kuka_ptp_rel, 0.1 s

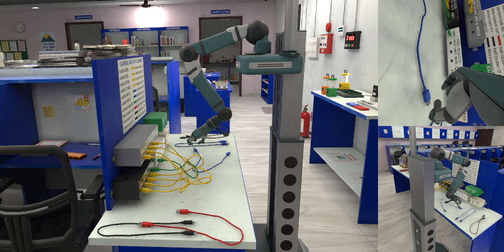R joints 3 99 117 -88 -48, 373 -30 40, 36 -46 -81, 83 55 5, 18, tips 17 24 106, 17 70 108, 6 43 74. Torso joints 929. Base. Camera 259 1573 546, 9 -97 -24, -100 -8 -3

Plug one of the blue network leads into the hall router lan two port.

PTP_REL {A1 0.53, A2 -1.65, A3 0.39, A4 3.39, A5 2.80}
GRIP(17.9)
